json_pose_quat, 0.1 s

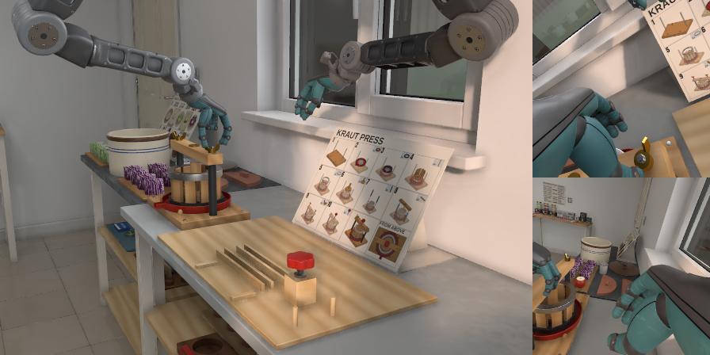R 398 -67 312, -3 45 -89, 87 45 20, 20, tips 15 29 124, 23 64 125, 6 64 126, -10 40 66. L 370 177 232, 1 1 -100, -79 61 0, 51, tips 20 -13 125, 24 -79 126, 7 -79 125, -10 -40 66. Base. Camera -1045 -233 466, 96 18 -22, 18 -98 0
{"right": {"position": [0.398, -0.067, 0.312], "rotation": [0.129, -0.489, -0.841, -0.193], "gripper": 0.020, "thumb": [0.015, 0.029, 0.124], "index": [0.023, 0.064, 0.125], "middle": [0.006, 0.064, 0.126], "ring": [-0.010, 0.040, 0.066]}, "left": {"position": [0.370, 0.177, 0.232], "rotation": [0.004, -0.443, 0.896, 0.002], "gripper": 0.051, "thumb": [0.020, -0.013, 0.125], "index": [0.024, -0.079, 0.126], "middle": [0.007, -0.079, 0.125], "ring": [-0.010, -0.040, 0.066]}, "base": [0.000, 0.000, 0.000]}

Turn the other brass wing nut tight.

{"right": {"position": [0.399, -0.067, 0.312], "index": [0.024, 0.063, 0.125], "middle": [0.006, 0.065, 0.126]}, "left": {"position": [0.394, 0.168, 0.233], "rotation": [0.004, -0.424, 0.906, 0.001], "gripper": 0.052, "thumb": [0.014, -0.011, 0.125]}}
